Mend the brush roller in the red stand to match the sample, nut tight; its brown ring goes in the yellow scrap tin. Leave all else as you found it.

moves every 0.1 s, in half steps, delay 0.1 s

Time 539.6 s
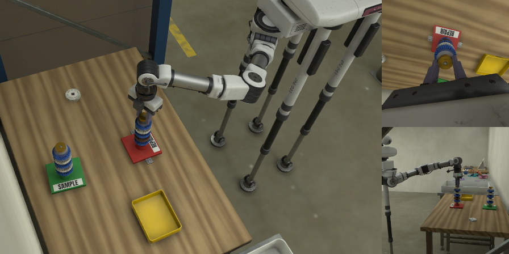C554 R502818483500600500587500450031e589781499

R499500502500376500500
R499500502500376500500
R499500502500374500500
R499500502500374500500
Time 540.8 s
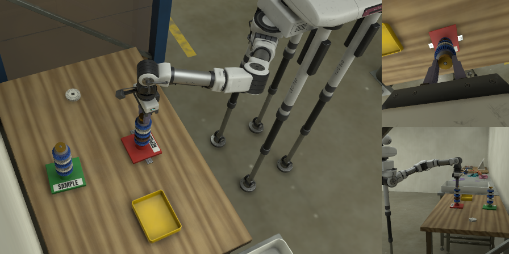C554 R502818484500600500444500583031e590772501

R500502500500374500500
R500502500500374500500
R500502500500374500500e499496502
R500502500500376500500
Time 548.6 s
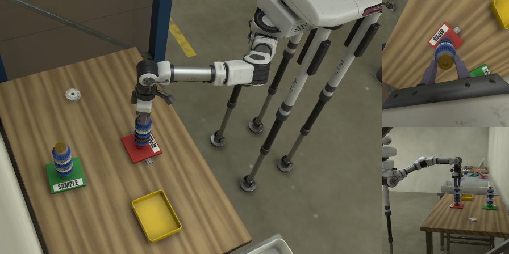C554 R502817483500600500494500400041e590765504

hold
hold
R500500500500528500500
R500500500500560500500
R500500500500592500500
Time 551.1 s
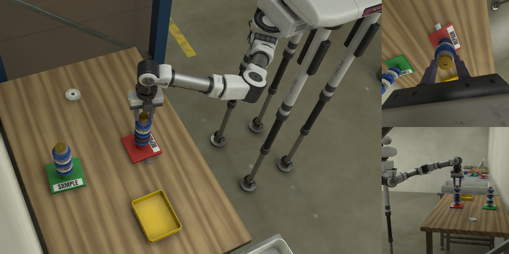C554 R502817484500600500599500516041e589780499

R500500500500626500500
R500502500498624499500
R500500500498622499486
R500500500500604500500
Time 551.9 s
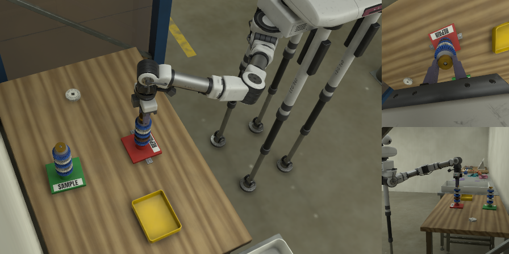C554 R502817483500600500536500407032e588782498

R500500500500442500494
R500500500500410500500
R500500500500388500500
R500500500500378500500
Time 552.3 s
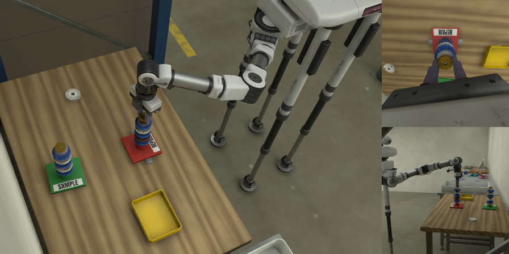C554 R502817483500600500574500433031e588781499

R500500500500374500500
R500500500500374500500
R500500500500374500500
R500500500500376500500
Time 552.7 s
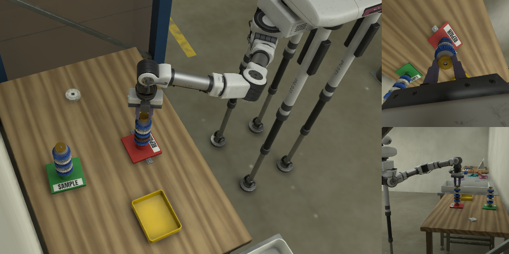C554 R502817483500600500599500516031e589779499

R500500500500376500500
R500500500500374500500
R500500500500374500500
R500500500500374500500
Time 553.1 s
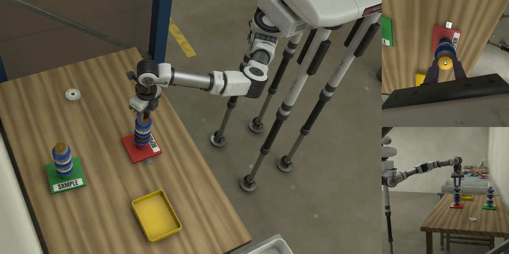C554 R502817483500600500550500587031e589776500

R500500500500374500500
R500500500500376500500
R500500500500376500500
R500500500500374500500
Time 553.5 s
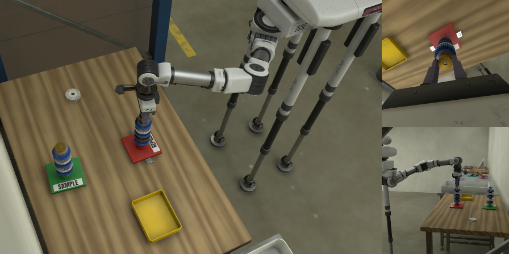C554 R502817483500600500464500593031e590773501

R500500500500374500500
R500500500500374500500
R500500500500374500500
R500500500500376500500e500500500
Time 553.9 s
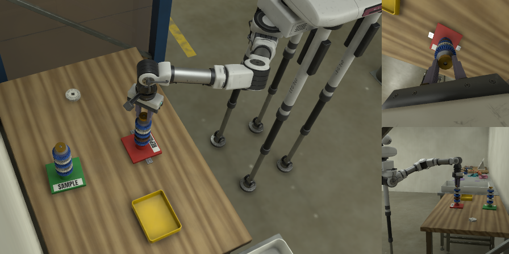C554 R502817483500600500405500530031e590769502

R500500500500376500500
R500500500500374500500e497498500
R500500500500374500500e497504498
R500502500500374500500
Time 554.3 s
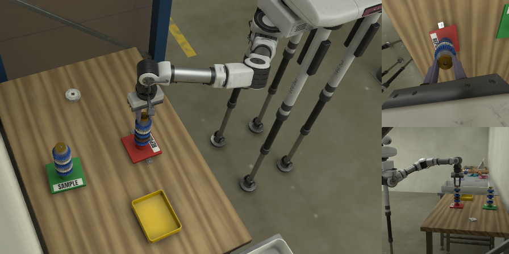C554 R502817483500600500417500444031e590768503

R500502500500378500510
R500502500500396500500
R500502500501422498500
R500502500501456498500
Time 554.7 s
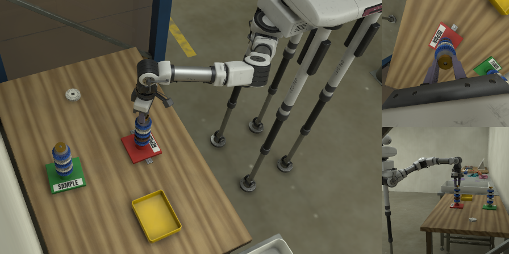C554 R502817483499600500481500402031e590766503

R500502500500482500500
hold
hold
hold
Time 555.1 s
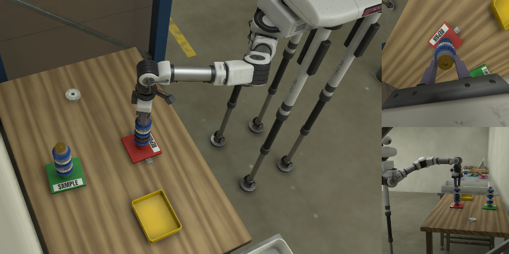C554 R502817483500600500495500400041e590765504

hold
R500500500500524500500
R500500500500552500500
R500500500500582500500
R500500500500602500500
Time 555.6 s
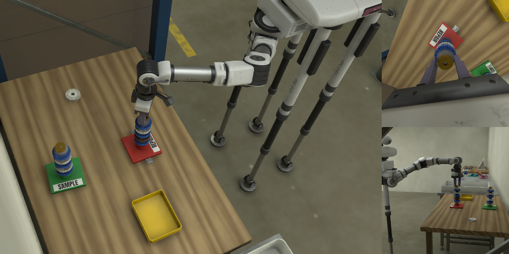C554 R502817484500600500478500403041e590766504

R500498500500614500500
R500500500500616500500
R500500500500616500500
R500500500500618500500
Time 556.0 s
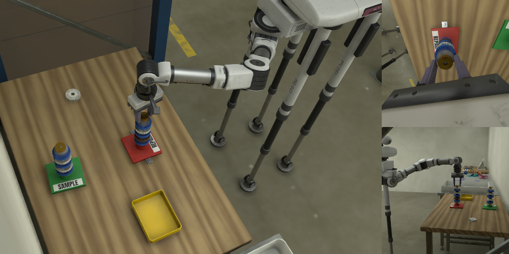C554 R502817484500600500416500446041e590770502

R500500500500618500500
R500500500500616500500
R500500500500616500500
R500500500500618500500
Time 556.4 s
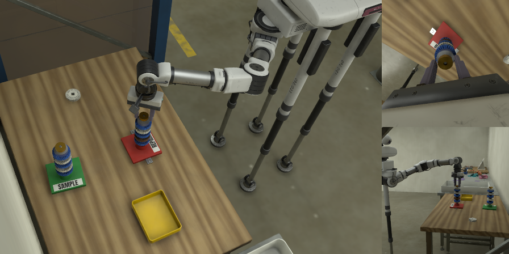C554 R502817483500600500403500526041e590773501

R499500502500618500500
R500500500500616500500
R500500500500616500500
R500500500500618500500
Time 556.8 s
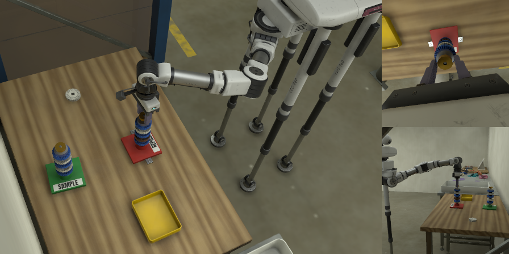C554 R502817484500600500454500589041e589776500

R500500500500618500500
R500500500500616500500
R500500500500616500500
R500500500500618500500
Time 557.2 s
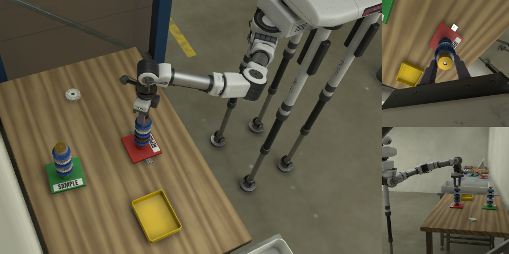C554 R502817484500600500526500597041e589778499

R500500500501618498500
R500500500501612498486
R500500500500594500500
R500500500500568500500
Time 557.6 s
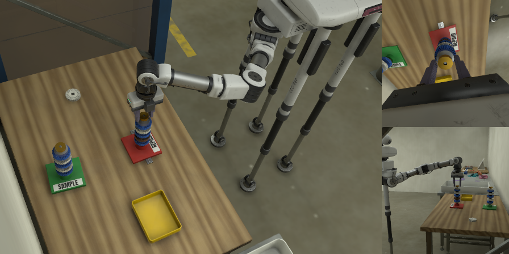C554 R502817484500600500593500537041e588780499

R500500500500536500500
R500500500500508500500
R500500500500478500500
R500500500500452500500
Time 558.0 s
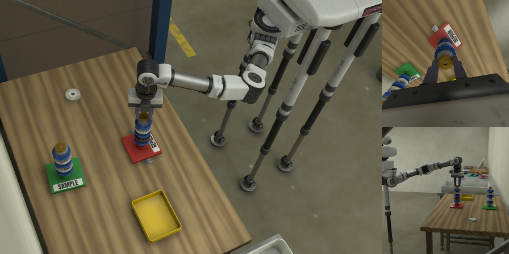C554 R502817484500600500600500506033e588781499

R500500500500420500492
R500500500500396500500
R500500500500386500500
R500500500500384500500
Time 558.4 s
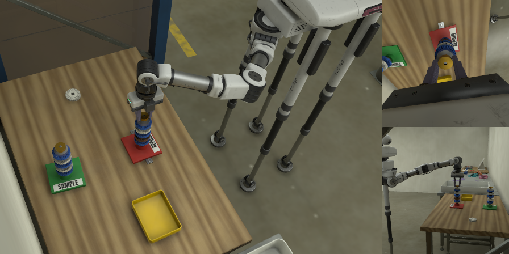C554 R502817484500600500583500555033e589780499

R500500500500384500500
R500500500500384500500
R500500500500384500500
R500500500500382500500
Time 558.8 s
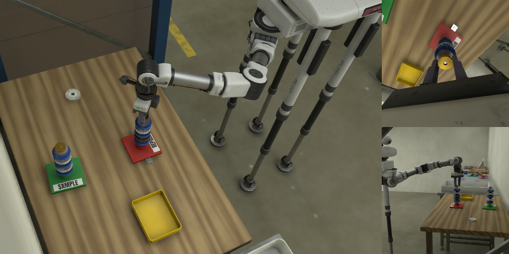C554 R502817483500600500516500599032e589777500

R500500500500382500500
R500500500500384500500
R500500500500384500500
R500502500500382500500
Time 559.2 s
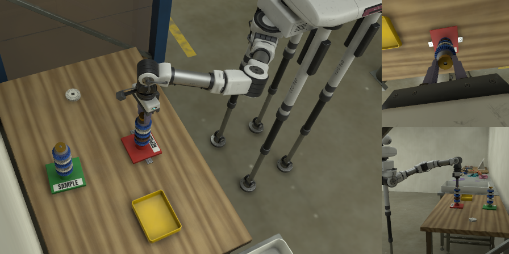C554 R502817483500600500446500584032e589774500

R500502500500382500500
R500502500500384500500
R500502500500384500500
R500502500500384500500
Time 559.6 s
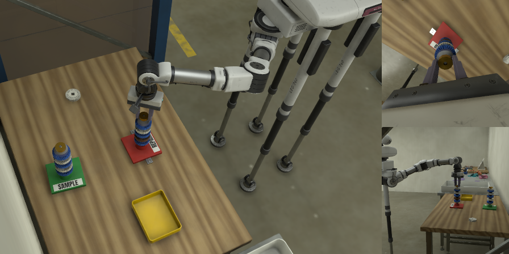C554 R502817483500600500400500506032e590771502

R499502502500382500500
R499502502501382498500e500496503
R500502500500384500500
R500502500500388500500
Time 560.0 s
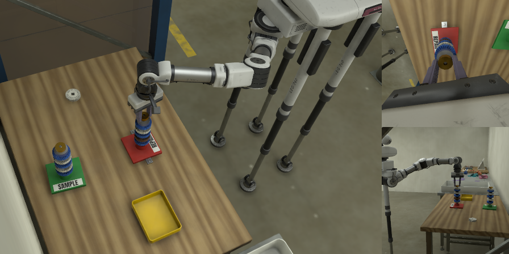C554 R502817483500600500429500430032e590768503

R500502500500406500500
R499500502500432500500
R500498500501462498500
R500494500
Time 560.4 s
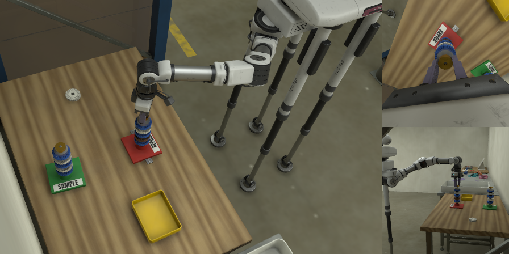C554 R502817484500600500488500401032e590765504

R500494500500498500500
hold
hold
hold
